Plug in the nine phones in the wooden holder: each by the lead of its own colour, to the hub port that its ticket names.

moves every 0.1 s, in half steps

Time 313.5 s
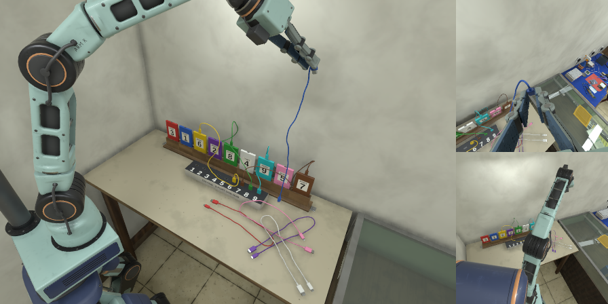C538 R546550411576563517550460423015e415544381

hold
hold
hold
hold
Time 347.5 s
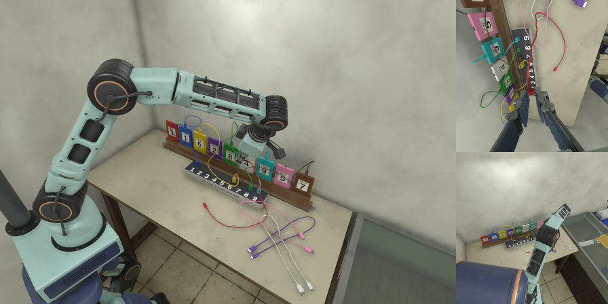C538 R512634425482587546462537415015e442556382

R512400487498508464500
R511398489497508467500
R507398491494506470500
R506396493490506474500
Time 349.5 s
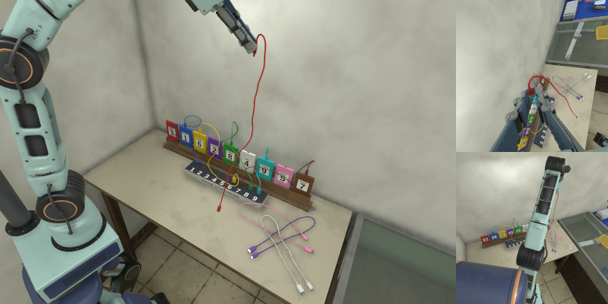C538 R511542418561576523503527404015e401541378

hold
hold
hold
hold
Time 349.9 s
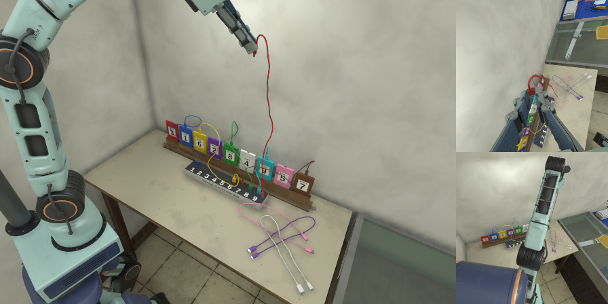C538 R511542418561576523503527404015e401542378

hold
hold
hold
hold
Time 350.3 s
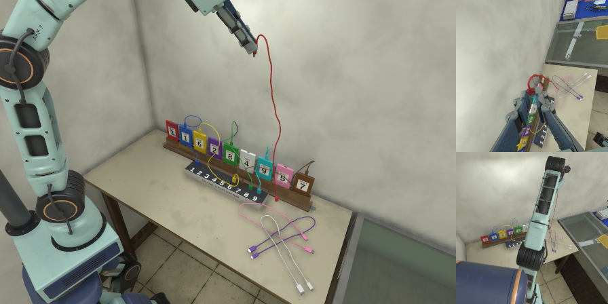C538 R511542418561576523503527404015e401542378

hold
hold
hold
hold
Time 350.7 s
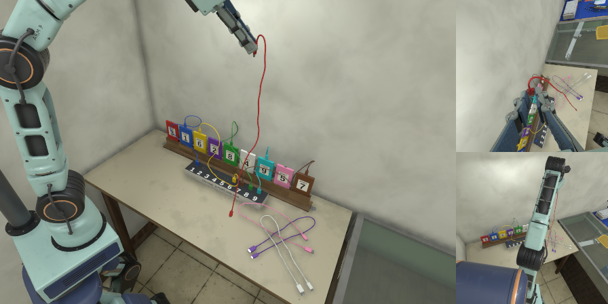C538 R511542418561576523503527404015e401542378

hold
hold
hold
hold
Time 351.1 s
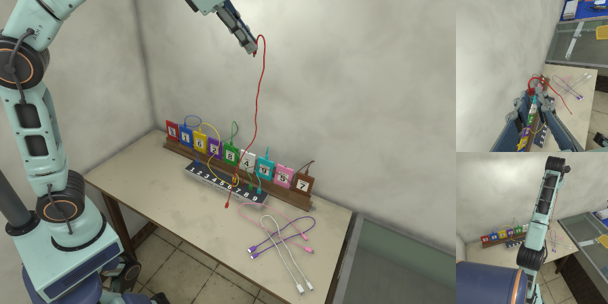C538 R511542418561576523503527404015e401542378

hold
hold
hold
hold
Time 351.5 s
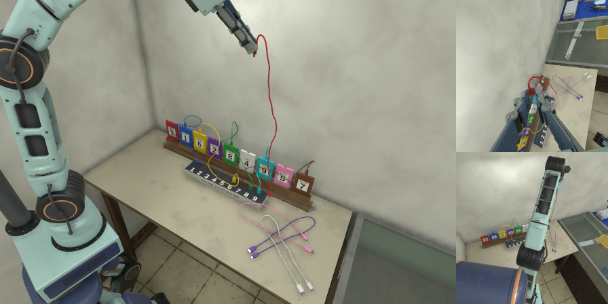C538 R511542418561576523503527404015e401542378

hold
hold
hold
hold
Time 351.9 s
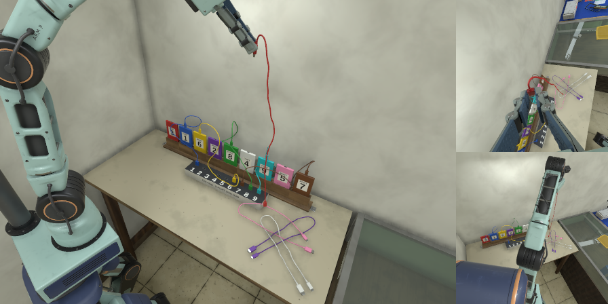C538 R511542418561576523503527404015e401542378

hold
hold
hold
hold
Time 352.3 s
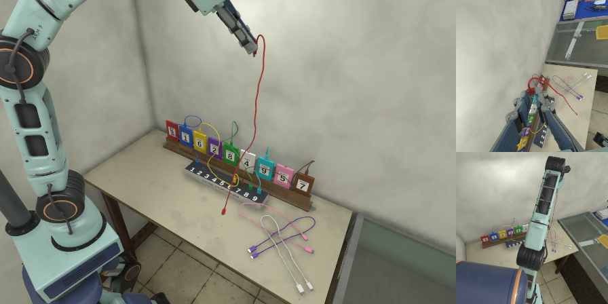C538 R511542418561576523503527404015e401542378

hold
hold
hold
hold
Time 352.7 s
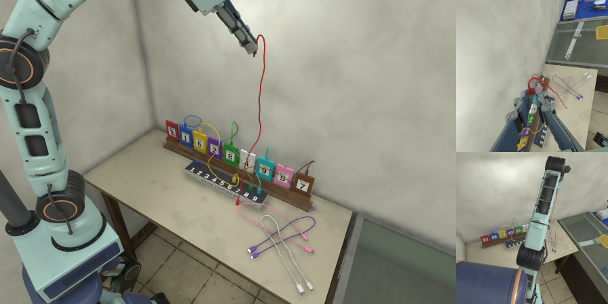C538 R511542418561576523503527404015e401542378

hold
hold
hold
hold
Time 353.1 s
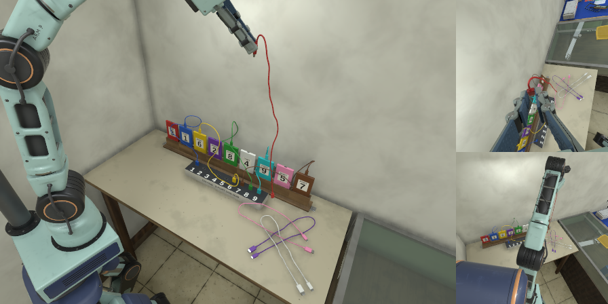C538 R511542418561576523503527404015e401542378

hold
hold
hold
hold
